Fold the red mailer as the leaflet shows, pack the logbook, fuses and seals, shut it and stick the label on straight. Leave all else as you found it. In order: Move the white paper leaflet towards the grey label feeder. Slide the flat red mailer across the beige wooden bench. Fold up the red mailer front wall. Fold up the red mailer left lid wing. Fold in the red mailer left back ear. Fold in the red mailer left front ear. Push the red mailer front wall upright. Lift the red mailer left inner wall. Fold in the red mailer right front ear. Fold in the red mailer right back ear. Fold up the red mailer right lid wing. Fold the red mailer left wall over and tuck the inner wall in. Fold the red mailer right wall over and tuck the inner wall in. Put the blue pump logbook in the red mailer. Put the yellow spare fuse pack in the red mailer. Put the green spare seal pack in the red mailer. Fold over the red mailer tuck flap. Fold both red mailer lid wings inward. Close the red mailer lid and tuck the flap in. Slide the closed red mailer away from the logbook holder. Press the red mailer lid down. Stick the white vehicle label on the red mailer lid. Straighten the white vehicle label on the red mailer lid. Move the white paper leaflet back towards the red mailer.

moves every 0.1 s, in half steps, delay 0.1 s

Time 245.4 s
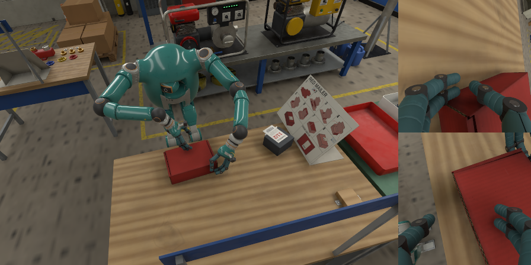C547 R469730448554584501499502400089t500446646i512552647m488552646e364675462 L502742405443571458423437497013t500515645i512486646m488486647e540693503

R500522500m500502502
R498524499
hold
hold
R500496500t500508500i500492500m500491501 L539490497t500509500i500491500m500491500
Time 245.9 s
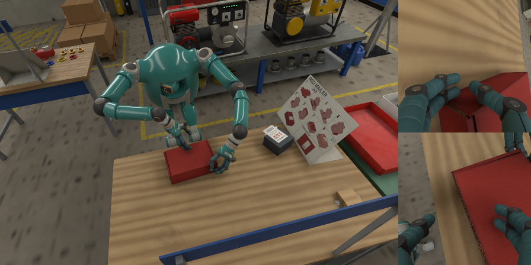C547 R469730447554584500499501400089t500446646i512552647m488552646e364675462 L502742405443571458423437497013t500515645i512486646m488486647e540693503

R498470499t500512500i500488500m500488501 L572480501496502499500t500518500i500483500m500482500
R491460495503498497500i500488500m500489500 L570476519484512492500i500484500
R477468487498496493500t500507499i500488500m500489499 L541484539472526483500
R450484475492492488500i500490500m500490500 L526490552461536477500
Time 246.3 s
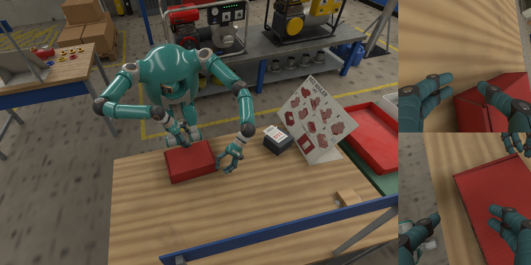C547 R469725447554584502500503400069t500456646i512542647m488542647e364673462 L512739406443570457421439503041t500530645i512472646m488472647e545692506

R426490458485490484500t500504500i500495500m500495500 L517494558456542475500
R407494446480486480500t500504500i500496500m500495500e404508541 L510498559455544473500
R398496441474484478500t500505500 L504502559454542470500
R398510437470482476500t500505500 L492510557454542470500
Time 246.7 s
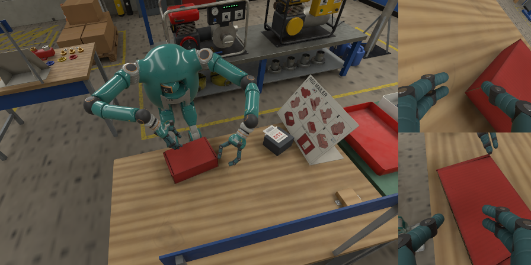C547 R454723438563578498506492401056t500461646i512534647m488534647e348675468 L516736417443566452419461543049t500534645i512468646m488468647e559694520

R402532436470482476500t500501500 L484520554454542468500t500498501
R412546438470484476500t500504499i500496499m500496499 L478532554456540464500
R425556443472488479500t500502500i500500499m500500499 L477544556456540463500
R456562463480492486500i500501500m500501500 L477556562457542461500t500507502e521520548
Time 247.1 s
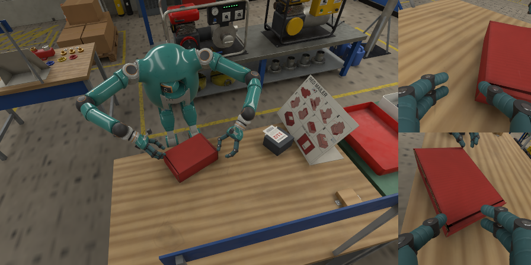C547 R432729423578561490514467407048t500466645i512531646m488530646e330686480 L513733428442558443433505574038t500523643i512468646m488468647e568696534

R488566481488494493500 L477566562459540461500t500515504e518520545
R511564493 L468576557473530469500t500525507
R519562501 L459580549488520481500t500535510
R515540501500500500500 L461572537500512489500t500544514
